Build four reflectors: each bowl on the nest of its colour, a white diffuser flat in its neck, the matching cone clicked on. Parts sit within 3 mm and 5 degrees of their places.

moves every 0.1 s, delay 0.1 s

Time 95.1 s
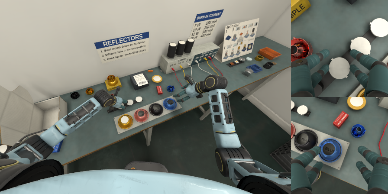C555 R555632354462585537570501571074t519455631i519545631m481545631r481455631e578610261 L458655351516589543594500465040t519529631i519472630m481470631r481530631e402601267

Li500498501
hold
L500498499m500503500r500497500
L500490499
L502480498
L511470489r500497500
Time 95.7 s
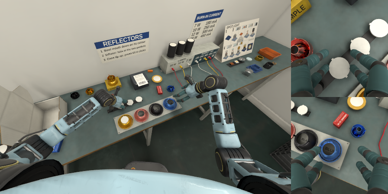C555 R555632354462585537570501571074t519455631i519545631m481545631r481455631e578610261 L458653351516589543594500465041t519529631i519471631m481470631r481530631e402601267

L523467479500499500500m500504499e500499502
L536472467500497500500r500496499e507505501
L544479460500496501500
R500500499 L549488456500495501500m500504499
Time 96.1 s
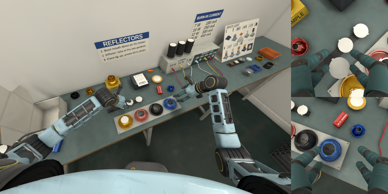C555 R555632354462585537570501571074t519455631i519545631m481545631r481455631e578610261 L468643342515589544594501467041t519529631i519471631m481470631r481530631e403601268

L550494455500495500500r500496499
L547501457500496500500
L543506461500497500500m500505499r500495499
L533509469499498500500
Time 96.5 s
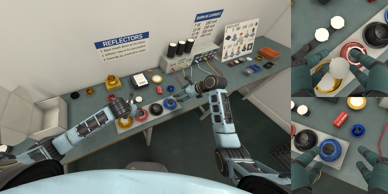C555 R555633354462585537570501571074t519455631i519545631m481545631r481455631e577610261 L483642329512589545596501472041t519529631i519471631m481471631r481530631e411607266

L523508479
L512506488500499500500
hold
Lr500494500
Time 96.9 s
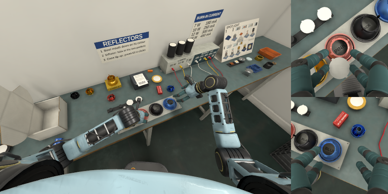C555 R555633354462585537570501571074t519455631i519545631m481545631r481455631e577610261 L490644323511589545596501474041t519529631i519471631m481471631r481529631e418611264

Lm500506500
Lr500494499
hold
Lm500506499
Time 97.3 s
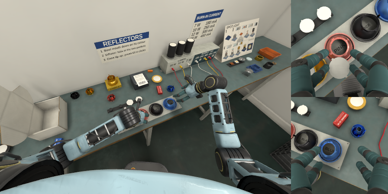C555 R555633354462585537570501571074t519455631i519545631m481545631r481455631e577610261 L491644322511589545596501474041t519529631i519471631m481470632r481529631e418611263

hold
L500499500r500494499
L501498503503500499500m500507498e497498503
L502498508506500498500
L503498515511500496500
